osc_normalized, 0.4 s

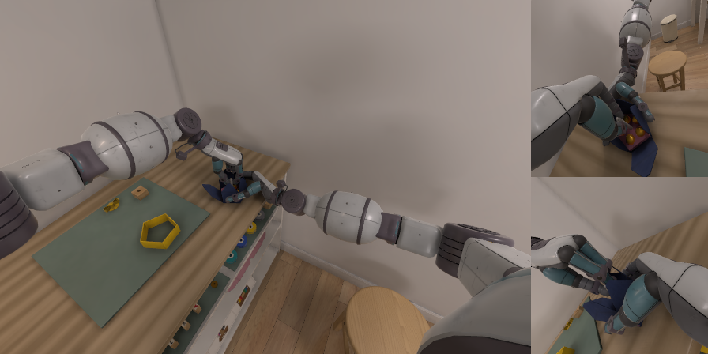R 755 -149 859, 31 93 -18, 94 -33 -6, 98, tips 21 -1 154, 30 121 155, 6 114 155. L 754 -153 897, -1 -2 -100, 31 95 -2, 1, tips 23 -42 153, 25 -71 155, 9 -56 79. Base. Head -24 44. Camera 182 -33 1464, 66 -29 -69, -41 -91 0

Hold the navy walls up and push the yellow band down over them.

[0.000, 0.000, 0.000, 0.000, 0.000, 0.000, -0.61, 0.001, -0.045, -0.001, 0.000, 0.029, -0.007, 0.000, 0.015, 0.004, 0.000, 0.000, 0.000, 0.000, 0.000, 0.000, 0.88, 0.000, 0.026, 0.001, -0.007, -0.035, 0.000, 0.000, 0.013, 0.025, 0.000, 0.000, 0.000, 0.000, 0.000]
